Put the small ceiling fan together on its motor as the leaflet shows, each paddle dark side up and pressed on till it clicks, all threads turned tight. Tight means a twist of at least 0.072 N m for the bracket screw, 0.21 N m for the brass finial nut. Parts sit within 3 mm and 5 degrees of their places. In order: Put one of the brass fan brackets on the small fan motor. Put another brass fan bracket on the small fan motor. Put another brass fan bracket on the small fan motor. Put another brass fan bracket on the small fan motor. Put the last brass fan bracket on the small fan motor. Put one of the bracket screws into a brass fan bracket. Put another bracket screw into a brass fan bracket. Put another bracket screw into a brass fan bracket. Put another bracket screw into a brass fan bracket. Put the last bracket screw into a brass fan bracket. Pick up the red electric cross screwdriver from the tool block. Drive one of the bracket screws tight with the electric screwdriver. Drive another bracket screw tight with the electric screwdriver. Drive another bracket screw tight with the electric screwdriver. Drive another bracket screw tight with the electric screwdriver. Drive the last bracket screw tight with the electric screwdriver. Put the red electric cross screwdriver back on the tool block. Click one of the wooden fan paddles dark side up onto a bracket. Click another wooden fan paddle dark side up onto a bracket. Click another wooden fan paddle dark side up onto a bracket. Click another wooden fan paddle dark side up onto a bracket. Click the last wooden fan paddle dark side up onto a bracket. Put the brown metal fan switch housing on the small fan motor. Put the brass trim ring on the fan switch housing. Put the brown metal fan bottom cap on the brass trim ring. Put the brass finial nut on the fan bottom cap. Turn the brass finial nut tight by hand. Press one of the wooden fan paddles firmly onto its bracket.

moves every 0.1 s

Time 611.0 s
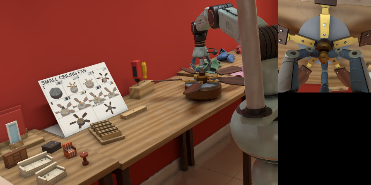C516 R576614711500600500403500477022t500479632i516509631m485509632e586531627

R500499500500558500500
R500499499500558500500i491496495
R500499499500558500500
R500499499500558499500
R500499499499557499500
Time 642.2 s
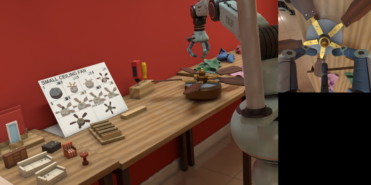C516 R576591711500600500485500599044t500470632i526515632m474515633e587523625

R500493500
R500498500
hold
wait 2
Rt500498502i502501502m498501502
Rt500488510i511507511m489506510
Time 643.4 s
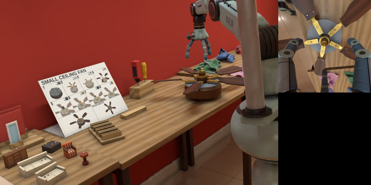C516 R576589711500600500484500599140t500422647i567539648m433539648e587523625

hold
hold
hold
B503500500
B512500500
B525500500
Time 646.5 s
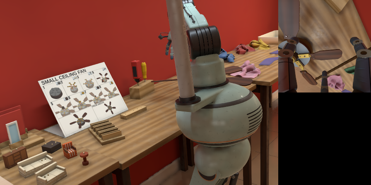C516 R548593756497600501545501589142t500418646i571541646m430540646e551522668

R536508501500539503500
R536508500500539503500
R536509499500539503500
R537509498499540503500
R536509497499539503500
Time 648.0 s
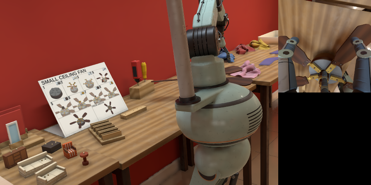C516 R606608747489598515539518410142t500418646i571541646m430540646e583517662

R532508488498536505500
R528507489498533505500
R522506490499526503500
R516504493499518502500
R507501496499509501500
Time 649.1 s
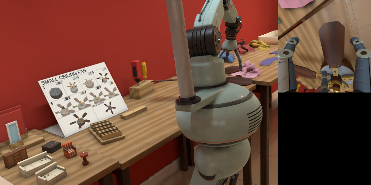C516 R621611742490598518482516403142t500418646i571541646m430540646e590516659

R499506501
R500509501500500499500
R500511501
R499512500500499499500
R499510501501498499500
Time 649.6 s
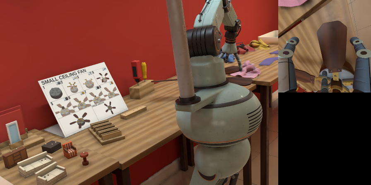C516 R620617742491598518483516403142t500418646i571541646m430540646e590519660

R499507501501497499500
R499505501500496499500
R499503501500496499500
R499501500501497499500
R499500500
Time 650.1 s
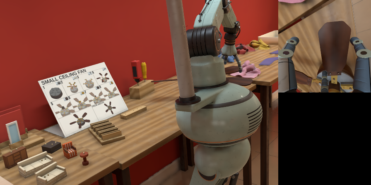C516 R620619742491598518489518402142t500418646i571541646m430540646e590520661

R499500500500499500500
R500500500
hold
hold
hold
R500500501500498500500
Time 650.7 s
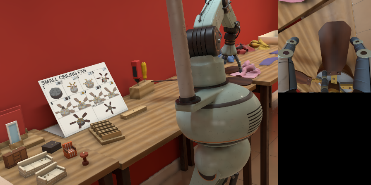C516 R620619742491598518490517402142t500418646i571541646m430540646e590520661

R499500501500495499500
R499500501501494499500
R499500501501494499500
Ri500499501m500501500
R500500500i500497501m500503500
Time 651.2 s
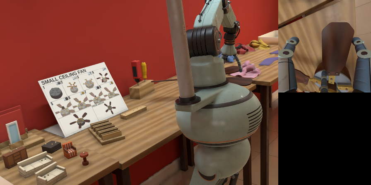C516 R619618743491598518499518402142t500418646i572544645m428539646e590520661

R500500500500499500500i499496502
Ri498496502
Ri498496502m501504500
Ri497495502
Rm501505500
Ri497495502
Ri497495502
R500500501500496499500i496494502m502505499
R500500501501494499500
R500500501501495499500m502506499
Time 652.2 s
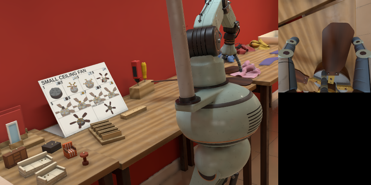C516 R619618743491598518502518402142t500418646i572544646m428538647e590520661

Ri496492503m503508499
Ri496491503
Rm504509499
Ri495490503
Ri495489503m504510499
hold
Ri495488503m505511499
R500500500i495488504
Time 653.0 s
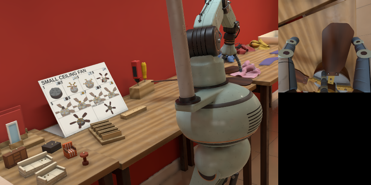C516 R619618743491598518501518402142t500418646i572542646m427539646e590520661

R500500500500495499500i495488504
R500500500500493499500m506512499
hold
Ri494488504m506514499
Rm506514499
Ri493487504m507515499
hold
Ri493486504m507516499
Ri493486504
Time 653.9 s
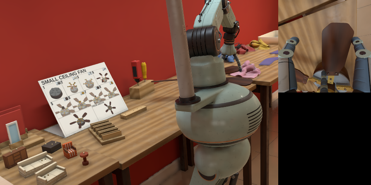C516 R619618743491598518503518402142t500418646i572542646m427538647e589521661

Rm508517498
hold
R501501499501497499500i492486504m509518497
R501501499500499500500i492485504
R501501498500500500500m509518497
R501501498500501500500m508517498
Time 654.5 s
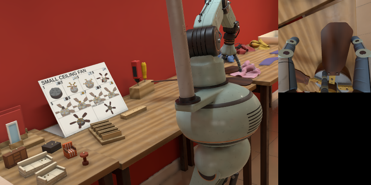C516 R619618743491598518498518402142t500418646i572539646m429541646e589520661

R500500498500502501500i491488504
R500501497499502501500i490490504
R500501497499502501500i490491504
R499501497499502501500i489494504
Ri490496503m506511498
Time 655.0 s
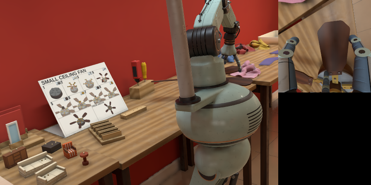C516 R619619743491598518487517402142t500418646i571533648m432547646e590520661

R499500497500499500500i491498502m504508498
R500500498i493497502m503506498
Ri494498502m502506499
Ri495500502m501505499
Ri496501501
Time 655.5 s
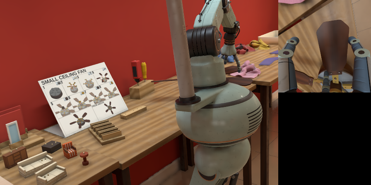C516 R619619743491598518487517402142t500418646i568536648m432546646e590520661

R499496498i497502501m501504499
R499490498i498502500m500503499
R500482499i499502500m501505499
R500476500i502502499m499499500
R500472500i505503498m497493501
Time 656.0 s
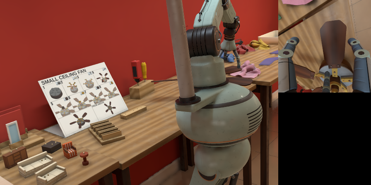C516 R619610742491598518488517402142t500418646i567539648m432549646e589515659

R500468500m497492501
R500466500m498494501
R500467500
R500474500
R500483500i501500500
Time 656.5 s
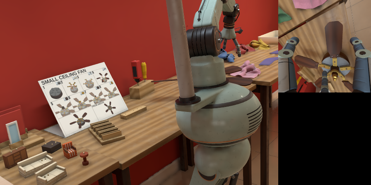C516 R619594742491598518488517402142t500418646i570541647m429541647e588508656

R500491501
R500497500
hold
hold
hold
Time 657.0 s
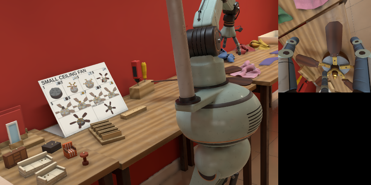C516 R619592742491598518488517402142t500418646i571541647m429541647e587507656

hold
hold
hold
hold
hold
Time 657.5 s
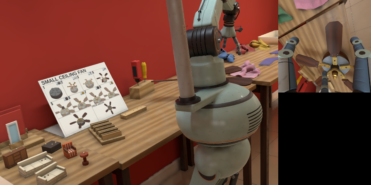C516 R619592742491598518488517402142t500418646i571541647m429541647e587507656

done
